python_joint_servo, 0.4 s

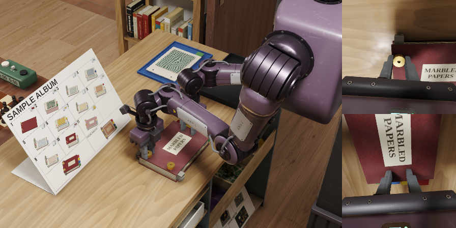R joints 9 -1 -23 79 -40 -87 -27, 432 -31 50, 0 0 -100, 100 0 0, 30. L joints 12 -8 -16 74 64 -85 128, 476 144 57, 0 0 -100, -10 -99 0, 23. Torso joints 928. Base. Camera -226 1040 1204, 43 -63 -65, -83 -56 0
right.servo_j([0.151, -0.025, -0.406, 1.383, -0.700, -1.514, -0.463])
right.gripper.move(0.030)
left.servo_j([0.214, -0.139, -0.285, 1.291, 1.115, -1.491, 2.235])
left.gripper.move(0.023)
torso.move(0.928)
base.move(0.000, 0.000, 0.000)

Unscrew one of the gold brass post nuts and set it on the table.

right.servo_j([0.152, -0.021, -0.410, 1.377, -0.697, -1.507, -0.461])
left.servo_j([0.219, -0.143, -0.282, 1.284, 1.131, -1.489, 2.402])
left.gripper.move(0.033)
